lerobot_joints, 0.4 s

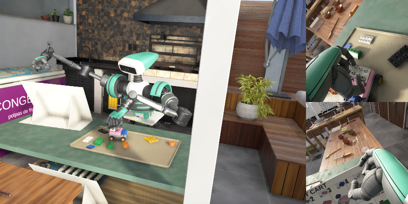R joints -16 108 55 68 136 -67 28, 577 -422 338, 20 80 -57, 97 -25 -1, 22, tips 16 21 106, 17 73 107, 6 44 74, -10 40 66, -22 39 59. L joints 78 56 -51 121 60 -82 41, 531 156 59, 2 -2 -100, -96 26 -3, 16, tips 16 -26 104, 17 -69 106, 6 -45 62, -10 -43 56, -22 -42 51. Torso joints 151. Base. Camera 1514 989 568, -83 -49 -25, -52 85 7
{"right_j1.pos": -16.1, "right_j2.pos": 108.0, "right_j3.pos": 54.8, "right_j4.pos": 68.4, "right_j5.pos": 136.0, "right_j6.pos": -66.8, "right_j7.pos": 28.5, "right_grip.pos": 23, "right_thumb_x.pos": 16.4, "right_thumb_y.pos": 21.1, "right_thumb_z.pos": 106.3, "right_index_x.pos": 16.7, "right_index_y.pos": 73.2, "right_index_z.pos": 107.2, "right_middle_x.pos": 6.4, "right_middle_y.pos": 43.5, "right_middle_z.pos": 74.2, "right_ring_x.pos": -9.9, "right_ring_y.pos": 40.4, "right_ring_z.pos": 65.9, "right_little_x.pos": -21.7, "right_little_y.pos": 39.1, "right_little_z.pos": 59.5, "left_j1.pos": 77.8, "left_j2.pos": 56.4, "left_j3.pos": -51.1, "left_j4.pos": 121.4, "left_j5.pos": 60.5, "left_j6.pos": -81.9, "left_j7.pos": 41.4, "left_grip.pos": 17, "left_thumb_x.pos": 16.1, "left_thumb_y.pos": -25.9, "left_thumb_z.pos": 104.0, "left_index_x.pos": 17.3, "left_index_y.pos": -69.1, "left_index_z.pos": 105.7, "left_middle_x.pos": 6.2, "left_middle_y.pos": -44.6, "left_middle_z.pos": 62.5, "left_ring_x.pos": -10.2, "left_ring_y.pos": -42.7, "left_ring_z.pos": 55.5, "left_little_x.pos": -22.2, "left_little_y.pos": -41.9, "left_little_z.pos": 51.1, "t1.pos": 150.9, "forward.pos": 0.0, "left.pos": 0.0, "turn_left.pos": 0.0}

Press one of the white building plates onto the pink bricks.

{"right_j1.pos": -15.9, "right_j2.pos": 108.0, "right_j3.pos": 54.9, "right_j4.pos": 68.3, "right_j5.pos": 136.0, "right_j6.pos": -67.0, "right_j7.pos": 28.5, "right_grip.pos": 24, "right_thumb_x.pos": 16.4, "right_thumb_y.pos": 20.9, "right_thumb_z.pos": 106.3, "right_index_x.pos": 16.8, "right_index_y.pos": 73.3, "right_index_z.pos": 107.2, "right_middle_x.pos": 6.4, "right_middle_y.pos": 43.5, "right_middle_z.pos": 74.3, "right_ring_x.pos": -9.9, "right_ring_y.pos": 40.4, "right_ring_z.pos": 66.0, "right_little_x.pos": -21.5, "right_little_y.pos": 39.1, "right_little_z.pos": 58.9, "left_j1.pos": 79.3, "left_j2.pos": 55.5, "left_j3.pos": -50.4, "left_j4.pos": 121.1, "left_j5.pos": 62.0, "left_j6.pos": -84.7, "left_j7.pos": 41.2, "left_grip.pos": 1, "left_thumb_x.pos": 17.1, "left_thumb_y.pos": -31.0, "left_thumb_z.pos": 105.0, "left_index_x.pos": 18.4, "left_index_y.pos": -59.6, "left_index_z.pos": 104.8, "left_middle_x.pos": 6.2, "left_middle_y.pos": -44.6, "left_middle_z.pos": 62.5, "left_ring_x.pos": -10.5, "left_ring_y.pos": -42.1, "left_ring_z.pos": 55.9, "left_little_x.pos": -21.8, "left_little_y.pos": -41.9, "left_little_z.pos": 51.3, "t1.pos": 150.4, "forward.pos": 0.0, "left.pos": -0.1, "turn_left.pos": 0.0}
